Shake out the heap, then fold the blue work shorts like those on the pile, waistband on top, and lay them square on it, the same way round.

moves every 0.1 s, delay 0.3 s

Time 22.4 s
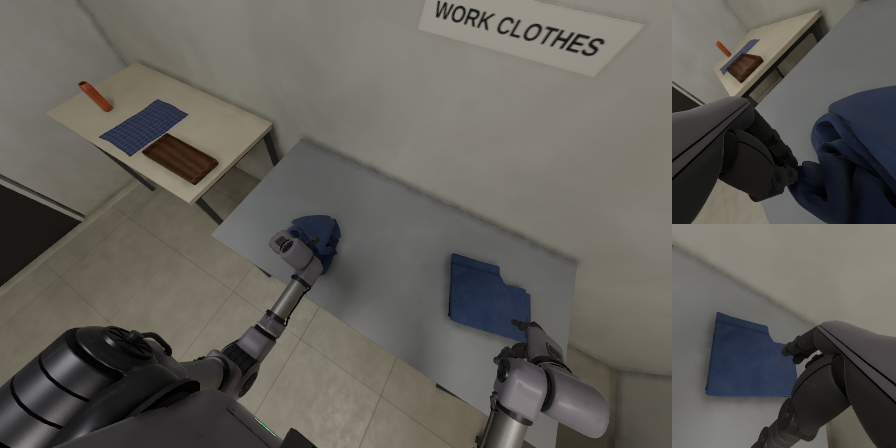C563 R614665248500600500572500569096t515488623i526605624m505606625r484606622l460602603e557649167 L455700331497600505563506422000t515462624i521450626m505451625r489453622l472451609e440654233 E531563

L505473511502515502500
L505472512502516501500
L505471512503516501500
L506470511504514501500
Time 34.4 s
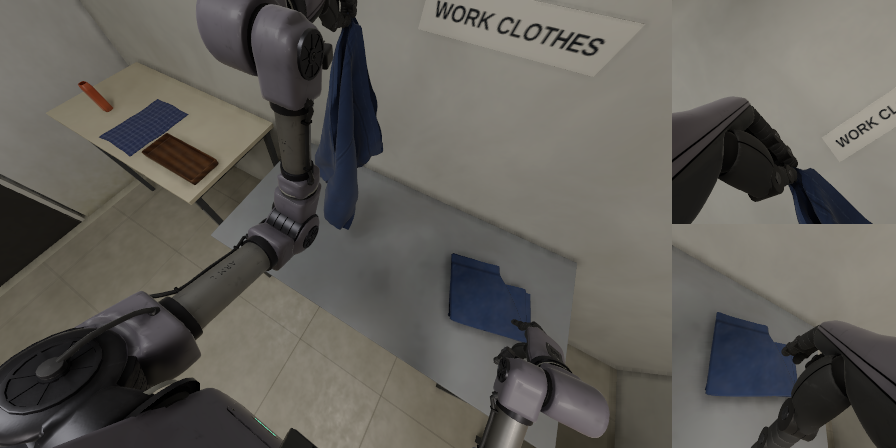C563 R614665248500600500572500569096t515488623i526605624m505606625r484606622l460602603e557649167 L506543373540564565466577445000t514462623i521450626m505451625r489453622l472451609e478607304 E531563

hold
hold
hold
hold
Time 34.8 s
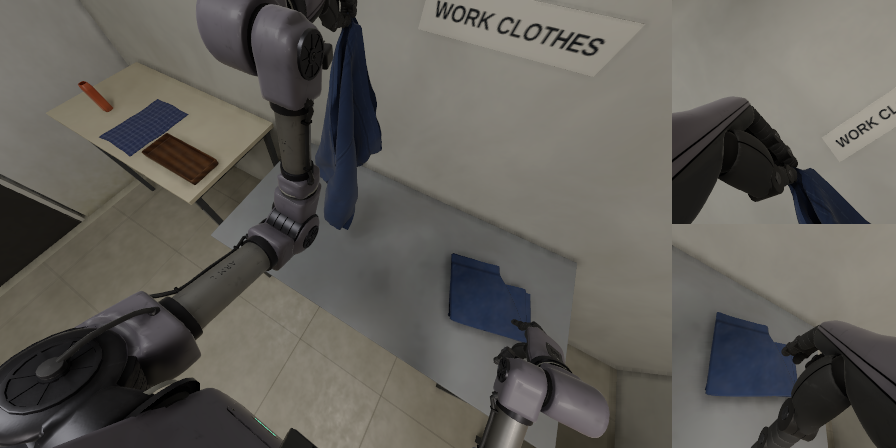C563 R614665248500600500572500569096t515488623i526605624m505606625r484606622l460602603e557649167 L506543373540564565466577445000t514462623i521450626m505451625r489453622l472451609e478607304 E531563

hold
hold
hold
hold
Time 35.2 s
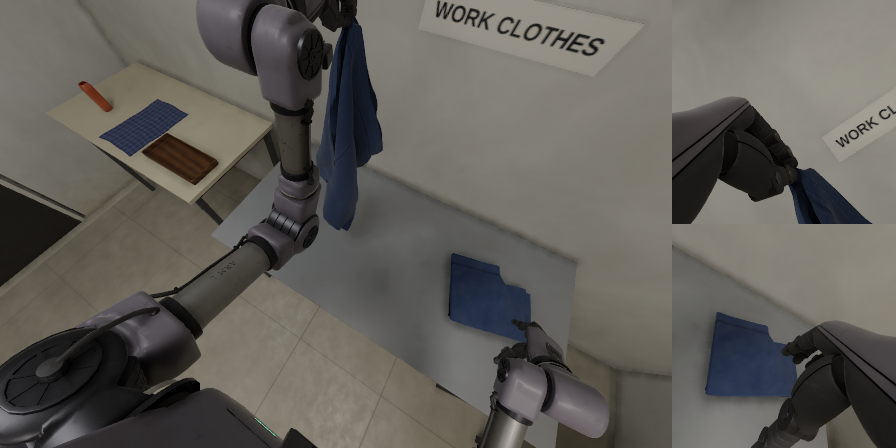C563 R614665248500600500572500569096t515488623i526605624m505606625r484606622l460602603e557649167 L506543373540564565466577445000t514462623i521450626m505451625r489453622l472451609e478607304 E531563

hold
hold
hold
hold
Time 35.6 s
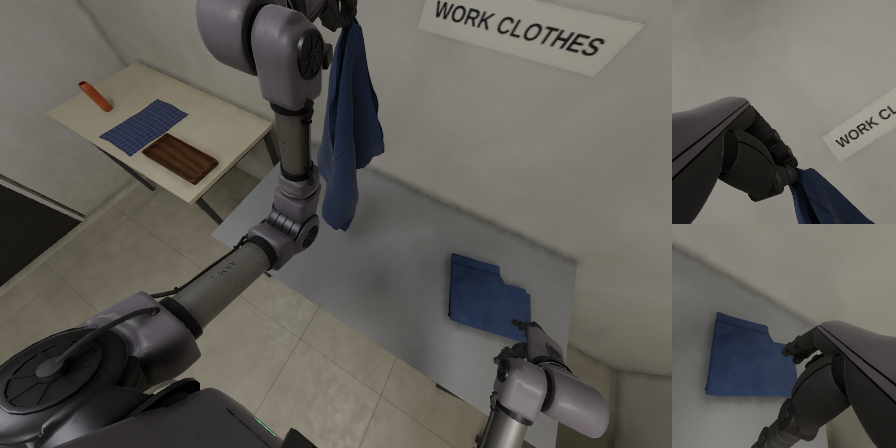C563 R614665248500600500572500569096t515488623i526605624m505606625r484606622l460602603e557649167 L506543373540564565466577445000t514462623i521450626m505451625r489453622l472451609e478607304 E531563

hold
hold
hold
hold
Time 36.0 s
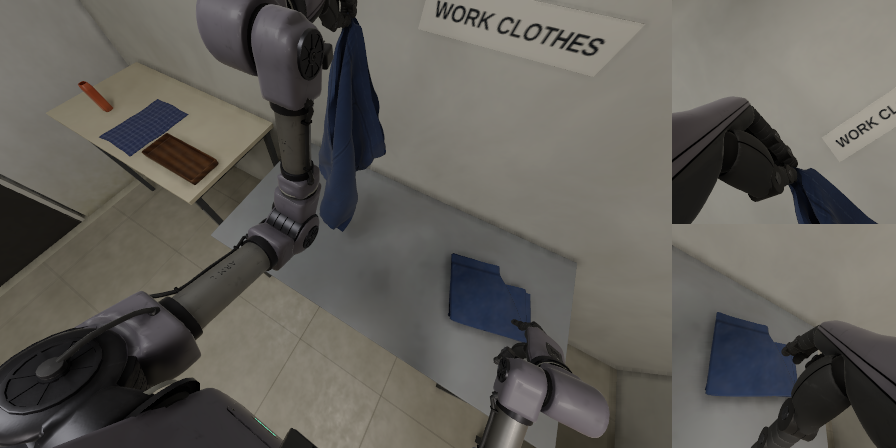C563 R614665248500600500572500569096t515488623i526605624m505606625r484606622l460602603e557649167 L506543373540564565466577445000t514462623i521450626m505451625r489453622l472451609e478607304 E531563

hold
hold
hold
hold
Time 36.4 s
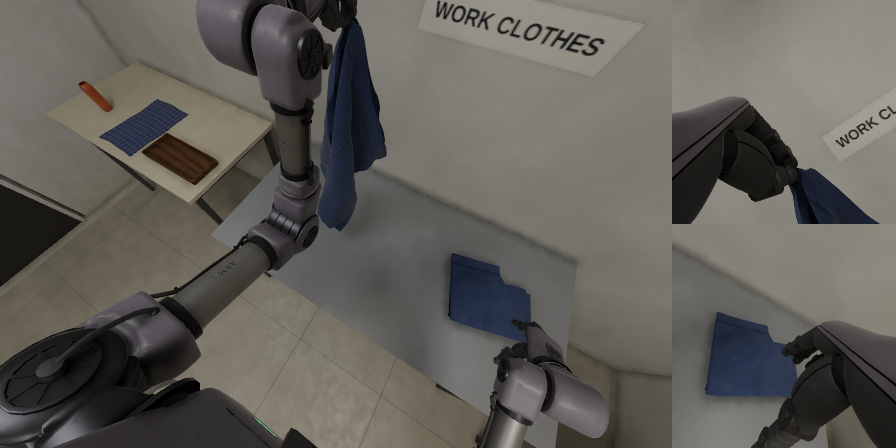C563 R614665248500600500572500569096t515488623i526605624m505606625r484606622l460602603e557649167 L506543373540564565466577445000t514462623i521450626m505451625r489453622l472451609e478607304 E531563

hold
hold
hold
hold
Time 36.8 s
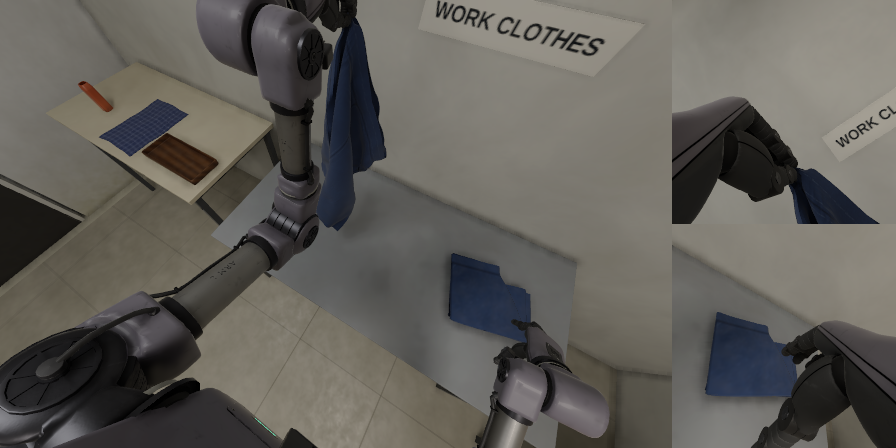C563 R614665248500600500572500569096t515488623i526605624m505606625r484606622l460602603e557649167 L506543373540564565466577445000t514462623i521450626m505451625r489453622l472451609e478607304 E531563

hold
hold
hold
hold
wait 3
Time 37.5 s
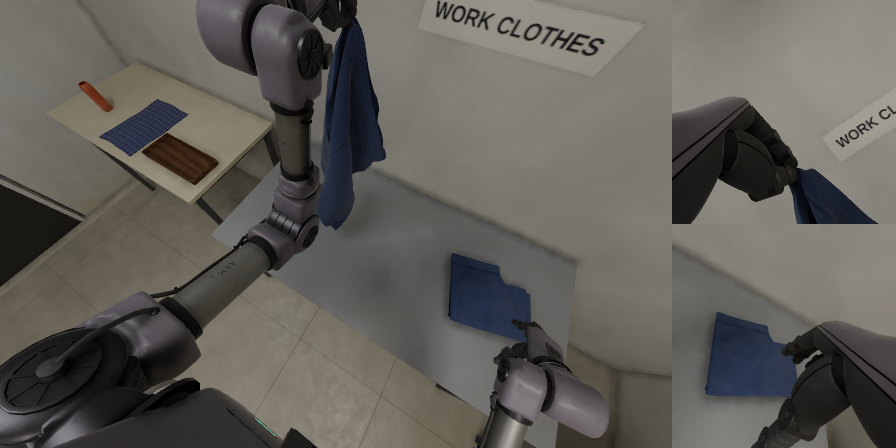C563 R614665248500600500572500569096t515488623i526605624m505606625r484606622l460602603e557649167 L506543373540564565466577445000t514462623i521450626m505451625r489453622l472451609e478607304 E531563

hold
hold
hold
hold
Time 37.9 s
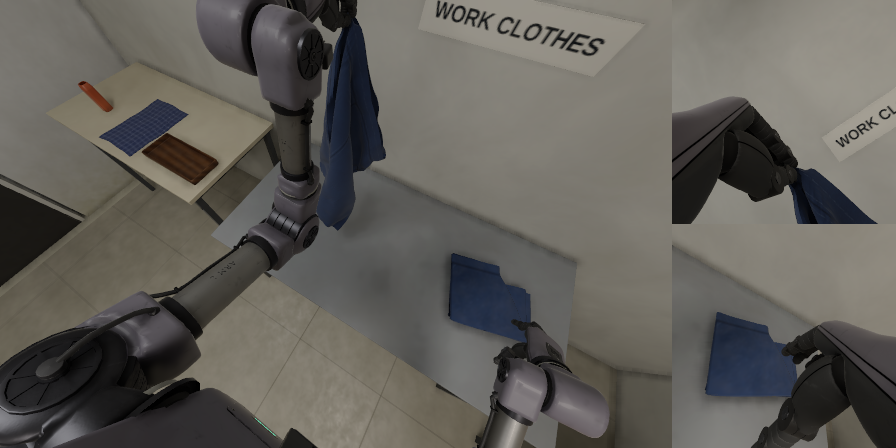C563 R614665248500600500572500569096t515488623i526605624m505606625r484606622l460602603e557649167 L506543373540564565466577445000t514462623i521450626m505451625r489453622l472451609e478607304 E531563

hold
hold
hold
hold
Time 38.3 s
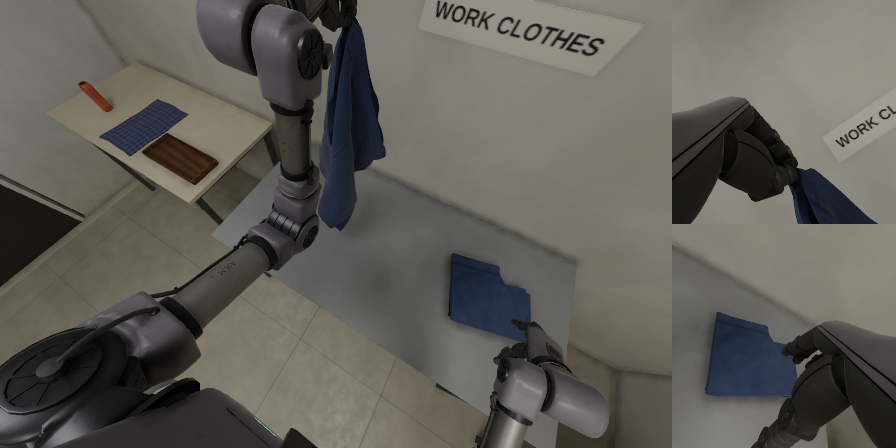C563 R614665248500600500572500569096t515488623i526605624m505606625r484606622l460602603e557649167 L506543373540564565466577445000t514462623i521450626m505451625r489453622l472451609e478607304 E531563

hold
hold
hold
hold
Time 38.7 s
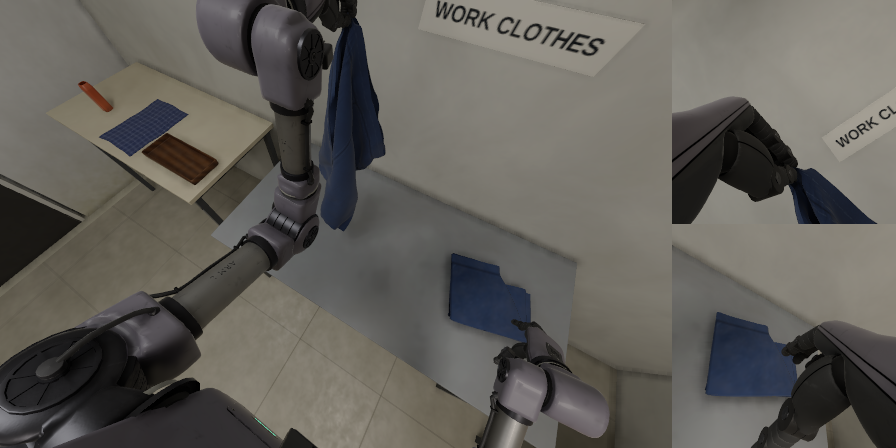C563 R614665248500600500572500569096t515488623i526605624m505606625r484606622l460602603e557649167 L506543373540564565466577445000t514462623i521450626m505451625r489453622l472451609e478607304 E531563

hold
hold
hold
hold
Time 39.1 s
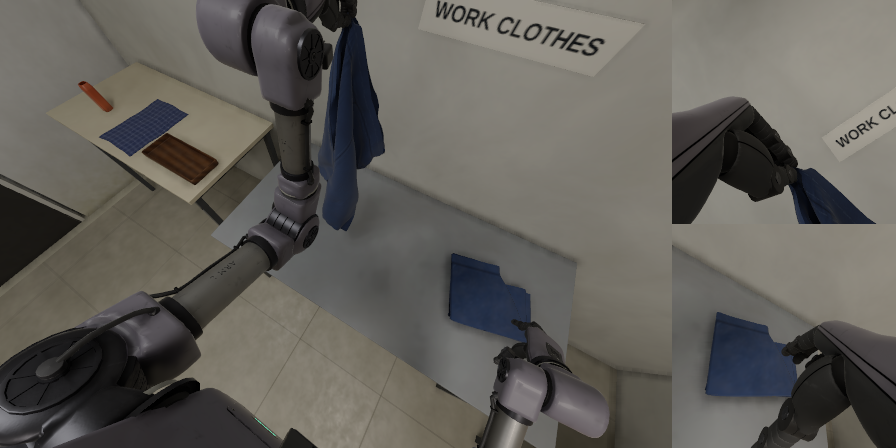C563 R614665248500600500572500569096t515488623i526605624m505606625r484606622l460602603e557649167 L506543373540564565466577445000t514462623i521450626m505451625r489453622l472451609e478607304 E531563

hold
hold
hold
hold
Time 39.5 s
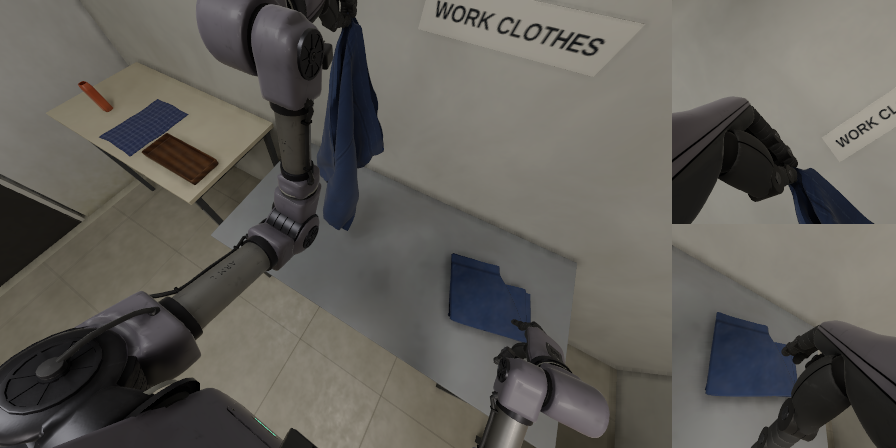C563 R614665248500600500572500569096t515488623i526605624m505606625r484606622l460602603e557649167 L506543373540564565466577445000t514462623i521450626m505451625r489453622l472451609e478607304 E531563

hold
hold
R499498502501500501500t500502501i500498501m500497500r500497500l500498501 L501499499500501500500
R499496504503500502500t500504501i500495501m500495500r500495500l501497502 L503499498500502500500
R499494506505499504500t500504501m500495500 L504499496500502500500
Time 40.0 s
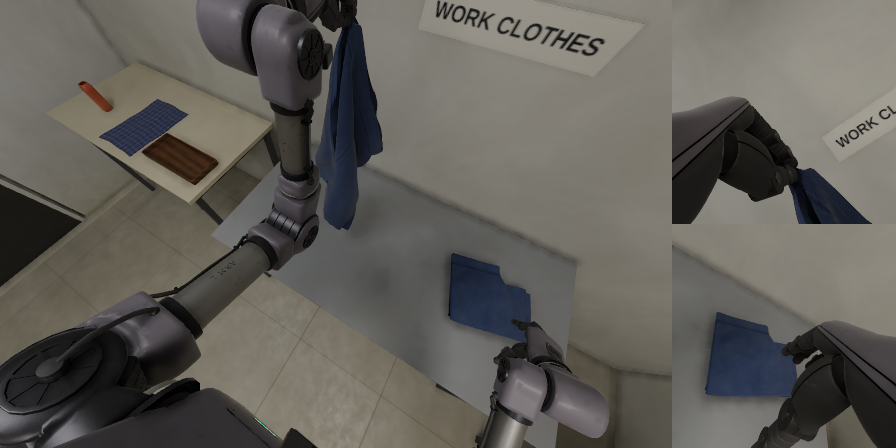C563 R614665248500600500572500569096t515488623i526605624m505606625r484606622l460602603e557649167 L506543373540564565466577445000t514462623i521450626m505451625r489453622l472451609e478607304 E531563

R498492507506499505500t500504501i500495500m500495500r500495500 L504500495500503500500
R498490509507499505500t500505500i500496500m500495500r500495500l501496502 L505500494500504500500
R497490511508499506500t500510502i500496501m500498500 L505499493500504500500
R497488512509499508500t500501500i500499500m500499500r500499500l500499500 L507499491500505500500
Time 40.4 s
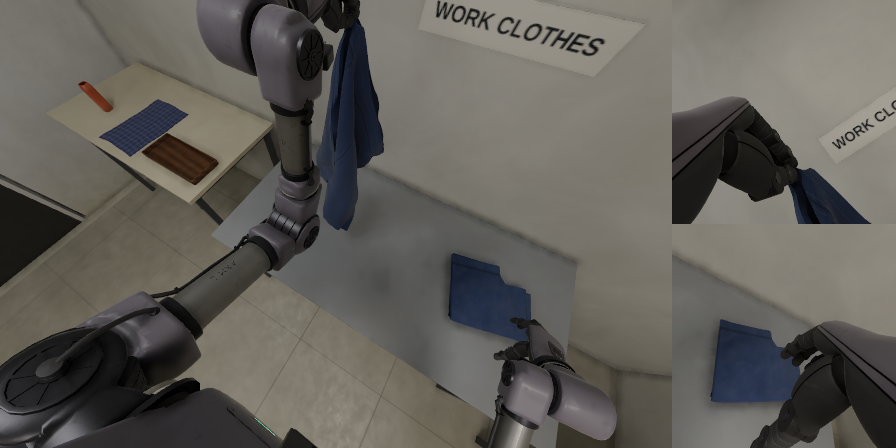C563 R613663250495600506572500570093t515492624i525600625m505601625r484601622l461598605e561648166 L507543371542564564464577446000t514462623i521450626m505451625r489453622l472451609e478607304 E531563

R497487513510499509500t500501500i500499500m500499500r500499500l500499500 L508499491500506500500
R496487515511499509500t500509500i500495500m500496500 L509499491500506500500
R496487515511499508500t500499499i500500499m500499500 L508499491500506500500
R496487515511499508500t500498499i500501500 L508500490500506500500
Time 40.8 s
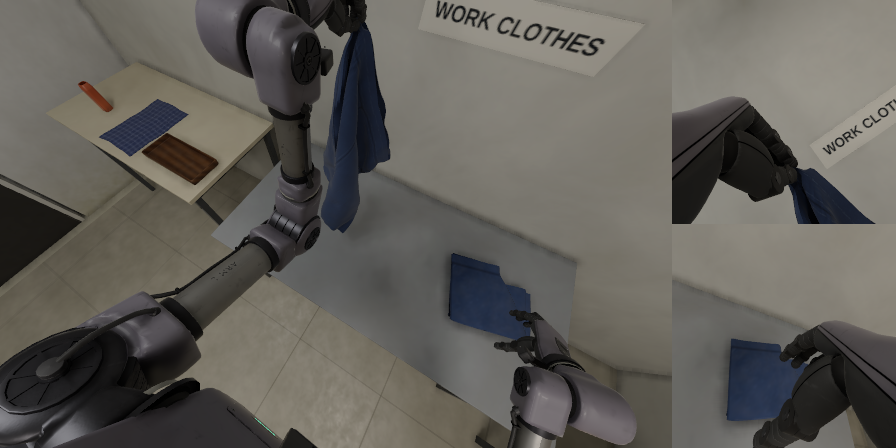C563 R611658256484597519571498571085t515497625i525596626m505598625r485597622l462594607e568644162 L510543367547564560460576449000t514462623i521450626m505451625r489453622l472451609e479607303 E531563

R495487514511499509500 L508500490500506500500
R495488514511499509500 L509499491500506499500
R495488515511498509500 L509499491500506499500
R495488515511498509500 L508499491500506500500
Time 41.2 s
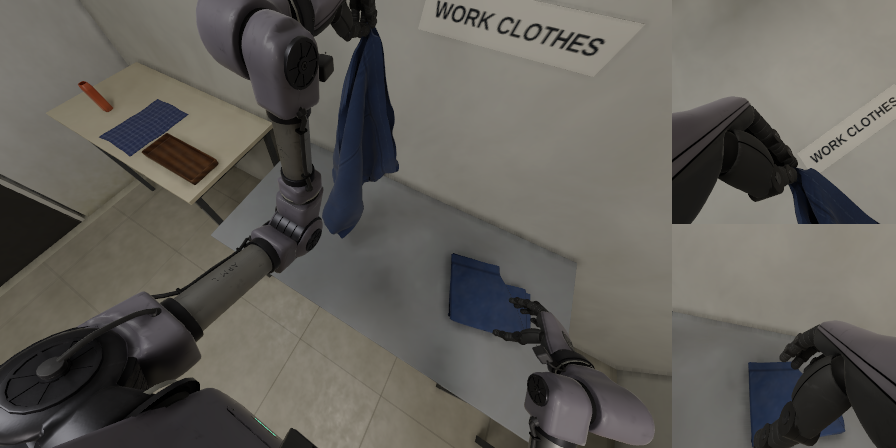C563 R609652263471590534570496572084t515498624i525596626m505597625r485597622l462592608e573641160 L514543363552565556456576453000t514462623i521450626m505451625r489453622l472451609e480607302 E531563

R496488515511499509500 L508499491500506500500
R495489515511499509500 L508499490500506500500
R494489515511499509500 L508500491500506500500
R495489515510499509500 L509499491500506500500
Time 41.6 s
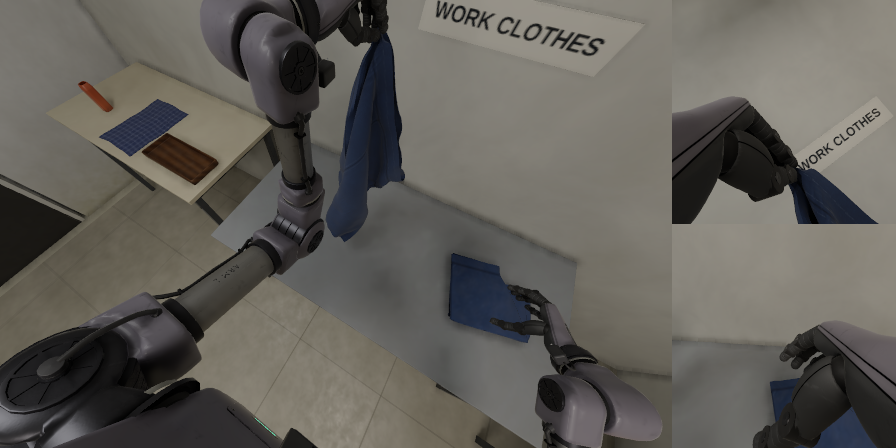C563 R606646270459579546569493572084t515497624i525596626m505597625r485597622l462592608e576638159 L518543359557564552452577457000t514462623i521450626m505451625r489453622l472451609e480608302 E531563

R494489516509499510500 L508499491500506500500
R494489516508499511500 L508499491500506500500
R494490516508499511500 L508500490500506500500
R494490515508499511500 L509499490500506500500
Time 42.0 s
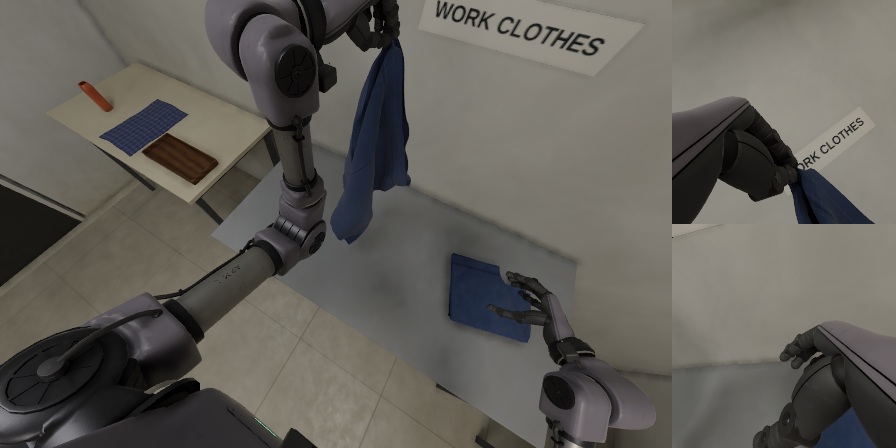C563 R603641277448564556568492572084t515497624i525596626m505597625r485597622l462592608e577639162 L522543355561564547449577461000t514462623i521450626m505451625r489453622l472451609e481608301 E531563

R494490515508499511500 L509499491500506500500
R493491516508499511500 L508499491500506499500
R493491516508499511500 L508499491499506499500
R493491515508499511500 L508500491499506500500
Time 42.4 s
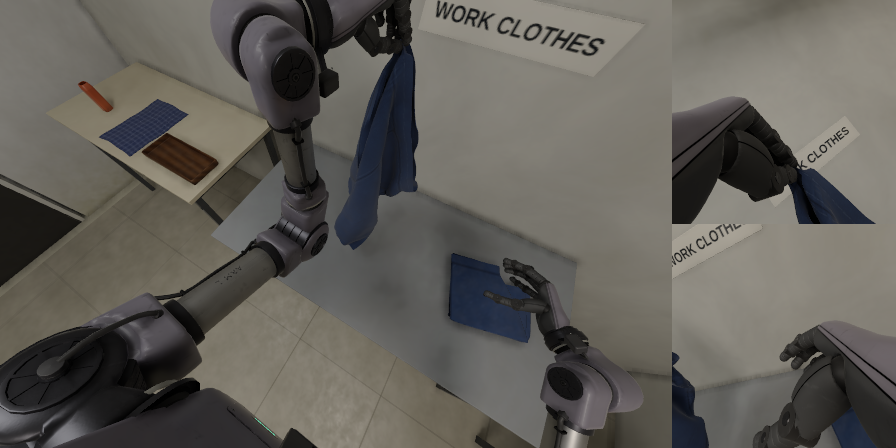C563 R600636284437547562568495573084t515497624i525596626m505597625r485597622l462592608e576640167 L526543350565564541445576466000t514462623i521450626m505451625r489453622l472451609e483607300 E531563

R493491515508499511500 L509499491500506500500
R492491516508499511500 L509499491500506500500
R492491516508499511500 L508499491500505500500
R493492515508499510500 L507499492500505500500
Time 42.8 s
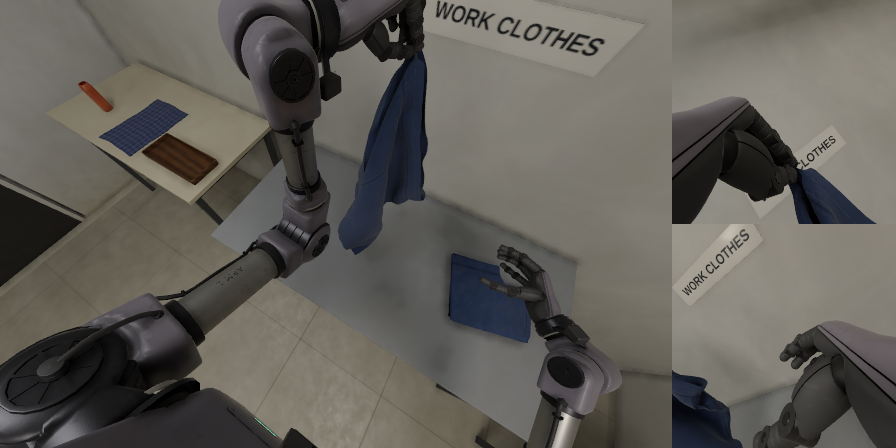C563 R596631291430528565568497574084t515497624i525596626m505597625r485597622l462592608e574643173 L530543346568564535443577471000t514462623i521450626m505451625r489453622l472451609e484607299 E531563

R494493513507500508500 L507500493500505500500
R494495510505500507500 L505500494500504500500
R495496509504499506500 L504500495500503500500
R497497507503499505500 L504499496500503500500
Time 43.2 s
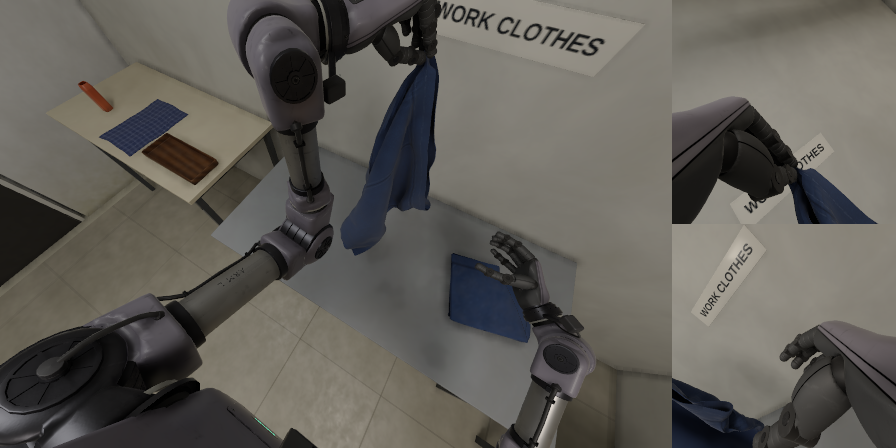C563 R593627298426510567567499574084t515497624i525596626m505597625r485597622l462592608e570645179 L533543342570565530441576475000t514462623i521450626m505451625r489453622l472451609e485607298 E531563

R497497506503500504500 L503499497
L501499498
hold
hold
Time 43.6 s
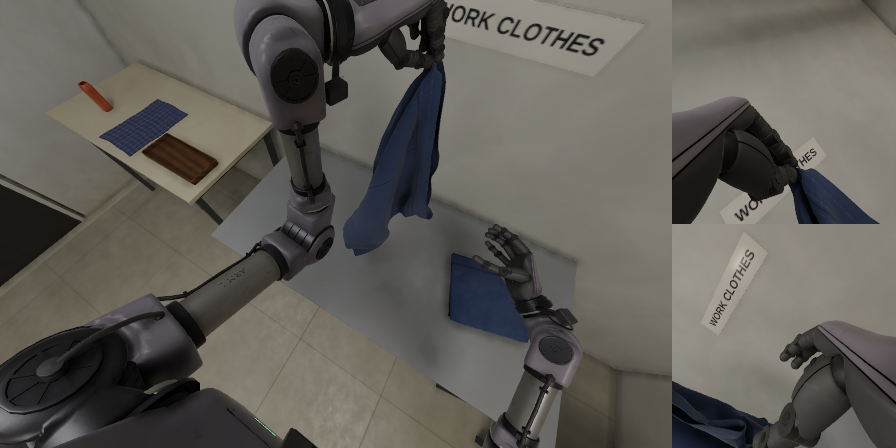C563 R591625301425501566566500575084t515497624i525596626m505597625r485597622l462592608e568646183 L535543340571565527439576477000t514462623i521450626m505451625r489453622l472451609e486607298 E531563

hold
hold
hold
hold
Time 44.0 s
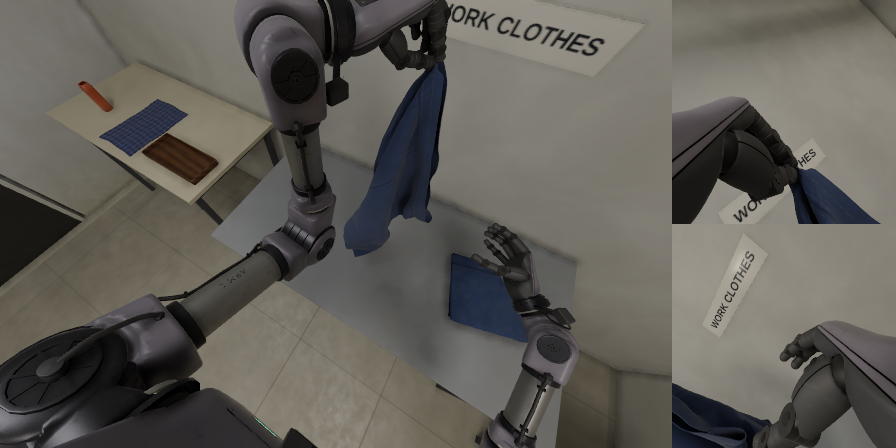C563 R591625301425500566566500575084t515497624i525596626m505597625r485597622l462592608e568646183 L535543340571565527440576477000t514462623i521450626m505451625r489453622l472451609e486607298 E531563

hold
hold
hold
hold
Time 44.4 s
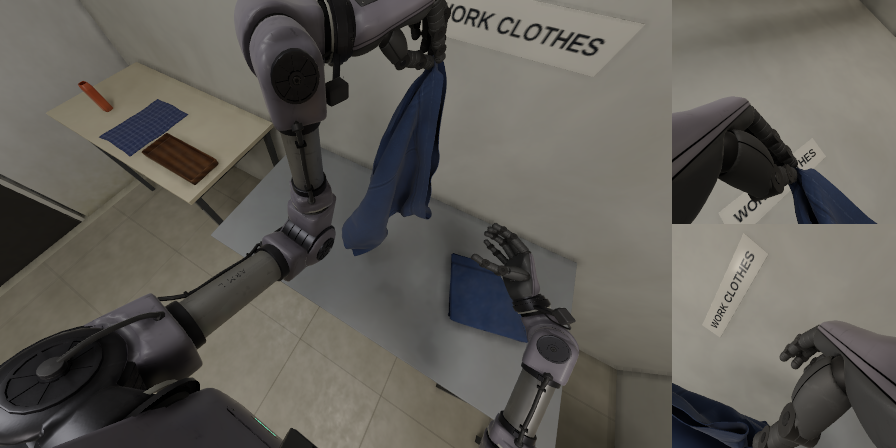C563 R591625301425500566566500575084t515497624i525596626m505597625r485597622l463592608e568646183 L535543340571565527440576477000t514462623i521450626m505451625r489453622l472451609e486607298 E531563

hold
hold
hold
hold
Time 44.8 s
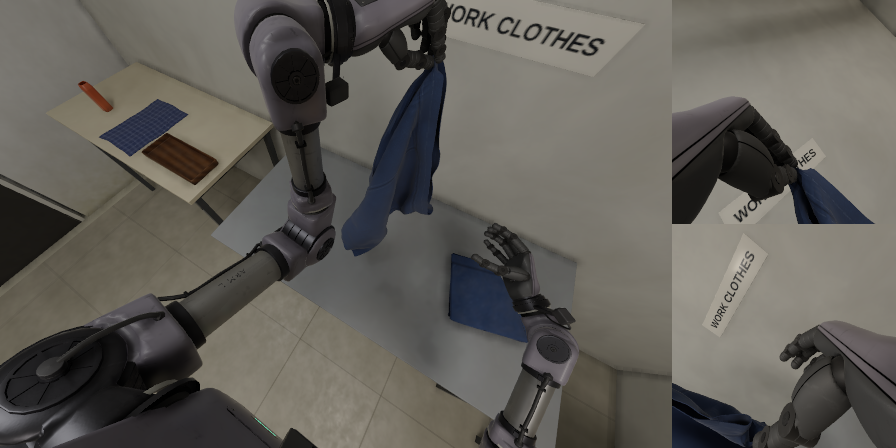C563 R591625301425500566566500575084t515497624i525596626m505597625r485597622l462592608e568646183 L535543340571565527440576477000t514462623i521450626m505451625r489453622l472451609e486607298 E531563

hold
hold
hold
hold
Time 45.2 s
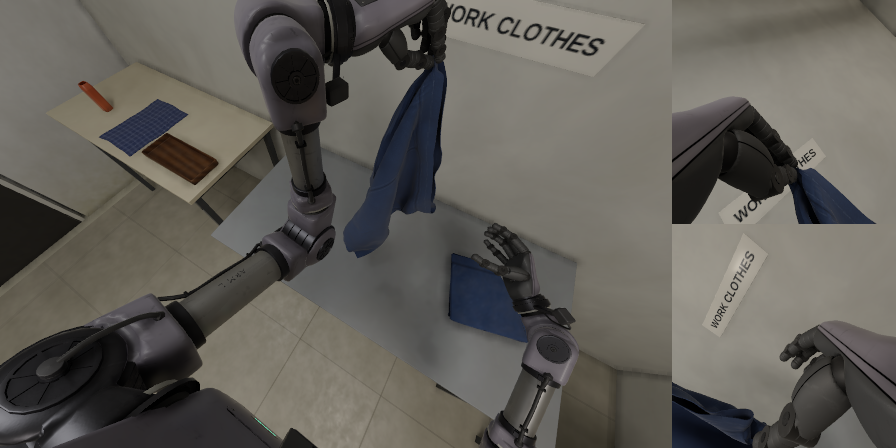C563 R591625301425500566566500575084t515497624i525596626m505597625r485597622l462592608e568646183 L535543340571565527440576477000t514462623i521450626m505451625r489453622l472451609e486607298 E531563

hold
hold
hold
hold
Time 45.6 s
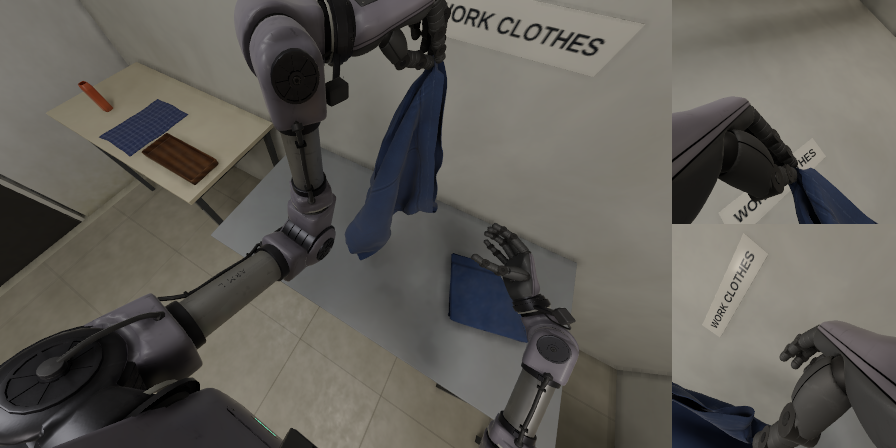C563 R591625301425500566566500575084t515497624i525596626m505597625r485597622l462592608e568646183 L535543340571565527440576477000t514462623i521450626m505451625r489453622l472451609e486607298 E531563

hold
hold
hold
hold
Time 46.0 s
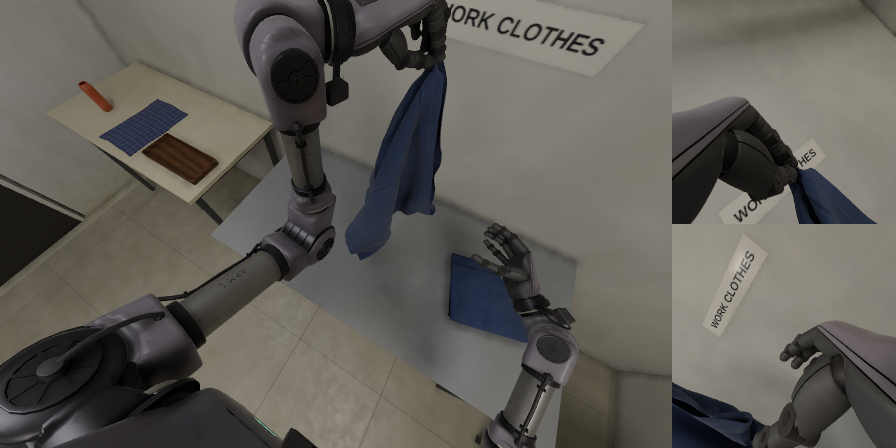C563 R591625301425500566566500575084t515497624i525596626m505597625r485597622l462592608e568646183 L535543340571565527440576477000t514462623i521450626m505451625r489453622l472451609e486607298 E531563

hold
hold
hold
hold
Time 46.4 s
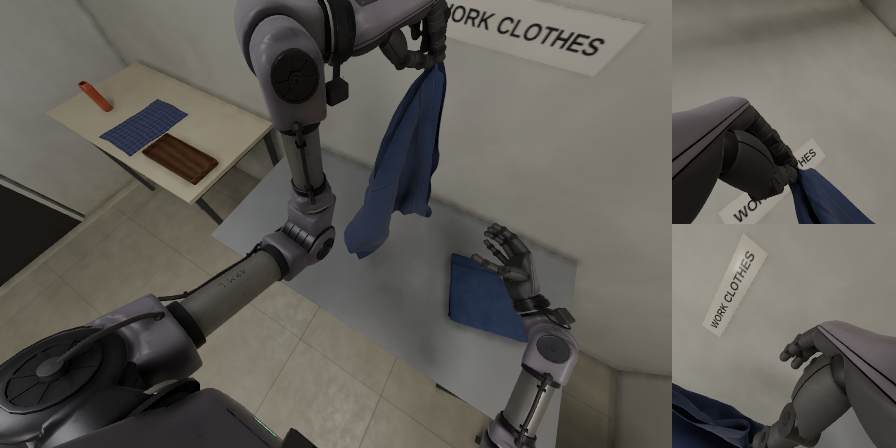C563 R591625301425500566566500575084t515497624i525596626m505597625r485597622l462592608e568646183 L535543340571565527440576477000t514462623i521450626m505451625r489453622l472451609e486607298 E531563

hold
hold
hold
hold
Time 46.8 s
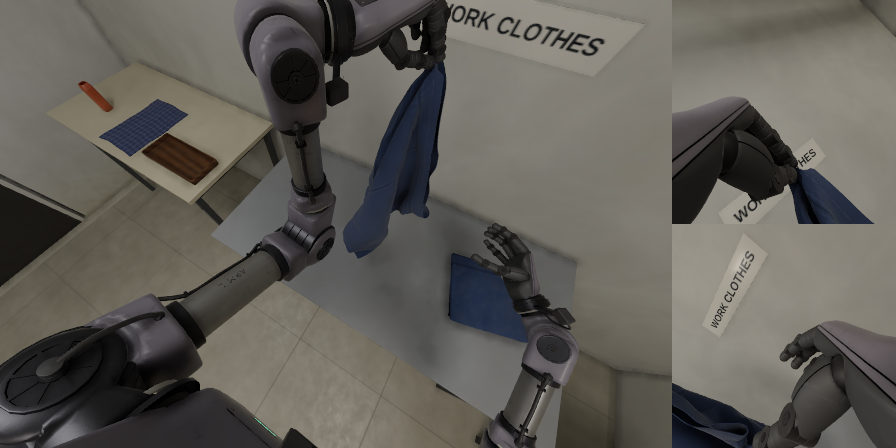C563 R591625301425500566566500575084t515497624i525596626m505597625r485597622l462592608e568646183 L535543340571565527440576477000t514462623i521450626m505451625r489453622l472451609e486607298 E531563

hold
hold
hold
hold
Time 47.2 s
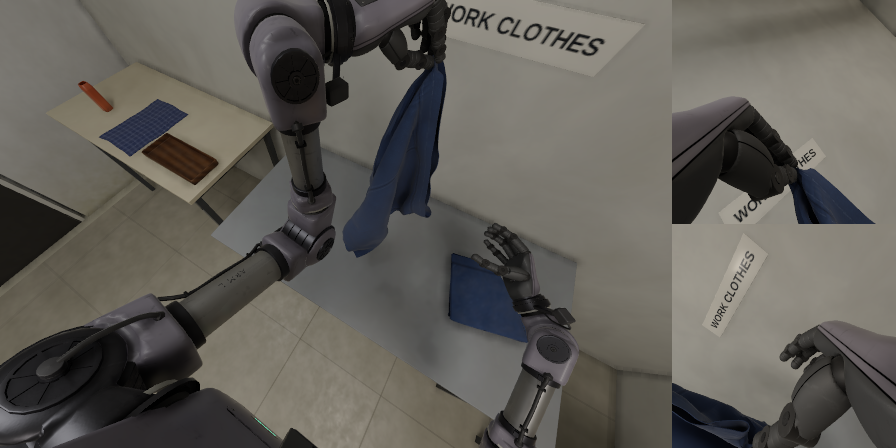C563 R591625301425500566566500575084t515497624i525596626m505597625r485597622l463592608e568646183 L535543340571565527440576477000t514462623i521450626m505451625r489453622l472451609e486607298 E531563

hold
hold
hold
hold
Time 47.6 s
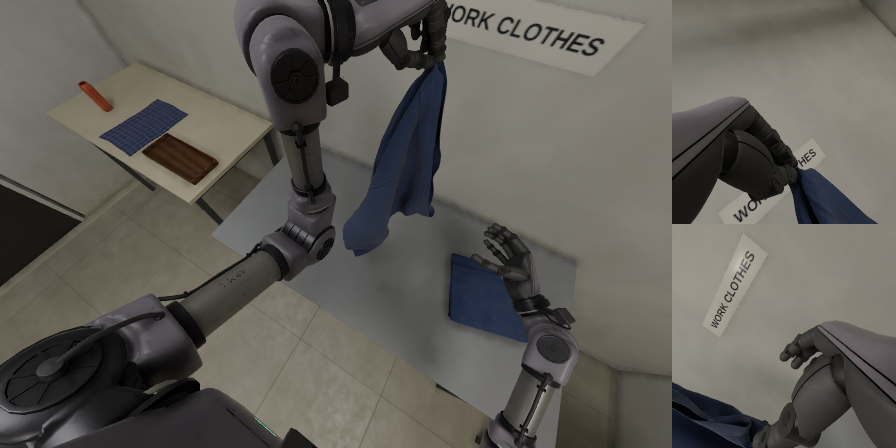C563 R591625301425500566566500575084t515497624i525596626m505597625r485597622l462592608e568646183 L535543340571565527440576477000t514462623i521450626m505451625r489453622l472451609e486607298 E531563

hold
hold
hold
hold
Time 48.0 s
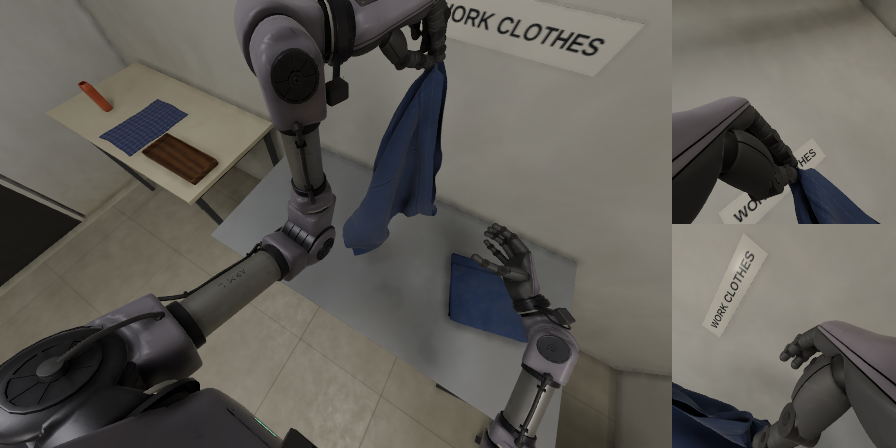C563 R591625301425500566566500575084t515497624i525596626m505597625r485597622l462592608e568646183 L535543340571565527440576477000t514462623i521450626m505451625r489453622l472451609e486607298 E531563

hold
hold
hold
hold
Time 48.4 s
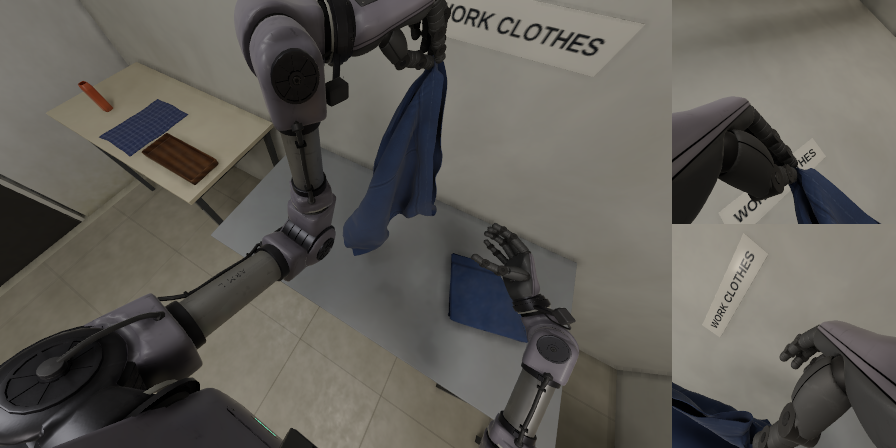C563 R591625301425500566566500575084t515497624i525596626m505597625r485597622l462592608e568646183 L535543340571565527440576477000t514462623i521450626m505451625r489453622l472451609e486607298 E531563

hold
hold
hold
hold
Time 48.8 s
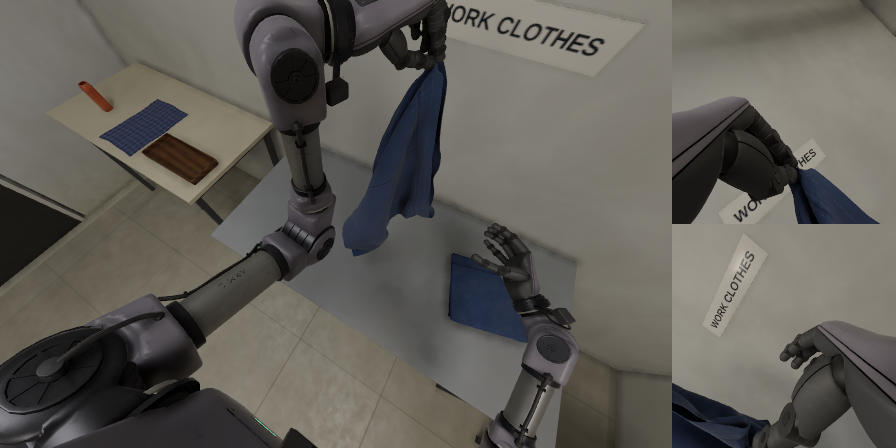C563 R591625301425500566566500575084t515497624i525596626m505597625r485597622l462592608e568646183 L535543340571565527440576477000t514462623i521450626m505451625r489453622l472451609e486607298 E531563

hold
hold
hold
hold
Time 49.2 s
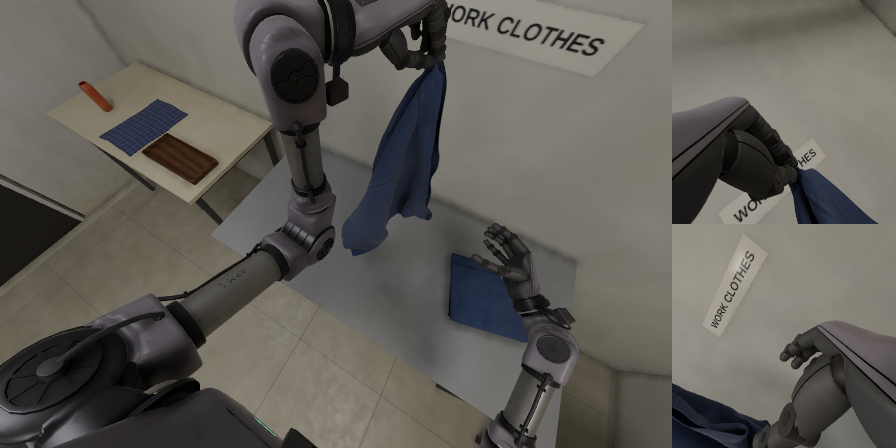C563 R591625301425500566566500575084t515497624i525596626m505597625r485597622l462592608e568646183 L535543340571565527440576477000t514462623i521450626m505451625r489453622l472451609e486607298 E531563

hold
hold
hold
hold
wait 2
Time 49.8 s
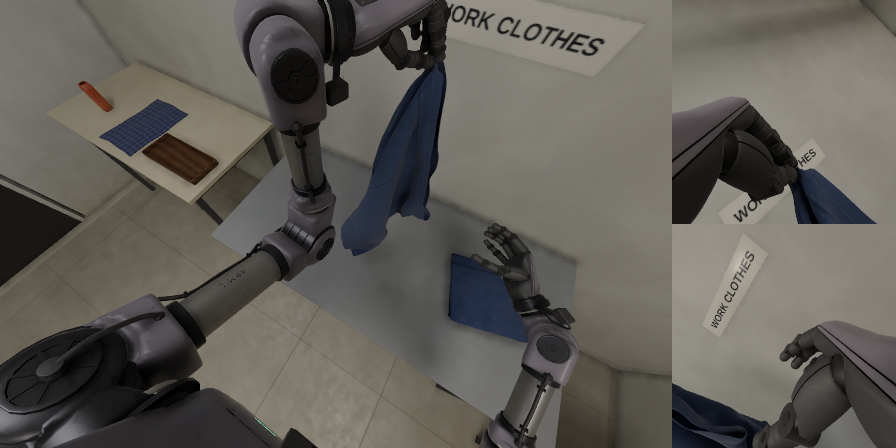C563 R591625301425500566566500575084t515497624i525596626m505597625r485597622l462592608e568646183 L535543340571565527440576477000t514462623i521450626m505451625r489453622l472451609e486607298 E531563

hold
hold
hold
hold
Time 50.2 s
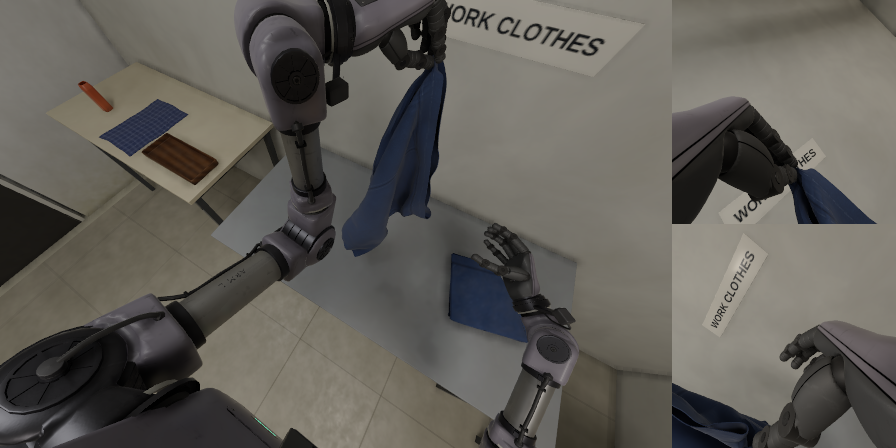C563 R591625301425500566566500575084t515497624i525596626m505597625r485597622l462592608e568646183 L535543340571565527440576477000t514462623i521450626m505451625r489453622l472451609e486607298 E531563

hold
hold
hold
hold
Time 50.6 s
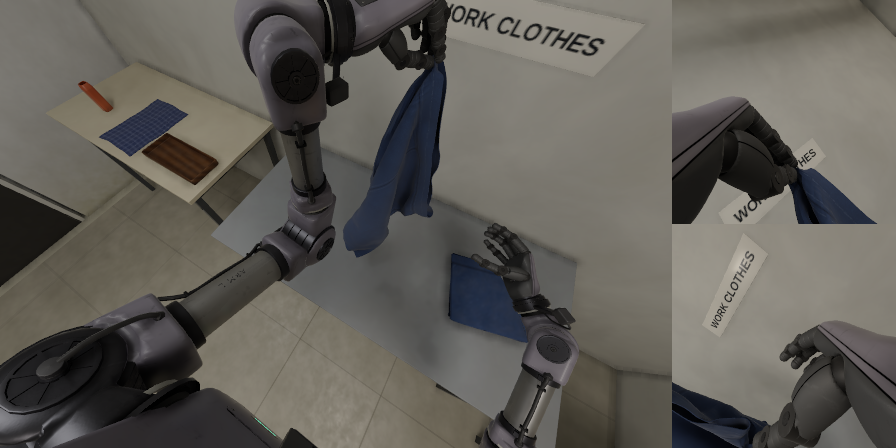C563 R591625301425500566566500575084t515497624i525596626m505597625r485597622l462592608e568646183 L535543340571565527440576477000t514462623i521450626m505451625r489453622l472451609e486607298 E531563

hold
hold
hold
hold
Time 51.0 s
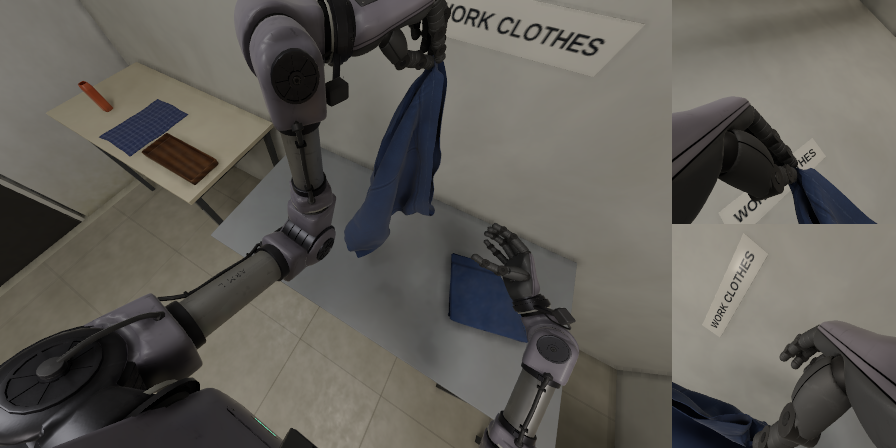C563 R591625301425500566566500575084t515497624i525596626m505597625r485597622l462592608e568646183 L535543340571565527440576477000t514462623i521450626m505451625r489453622l472451609e486607298 E531563

hold
hold
hold
hold
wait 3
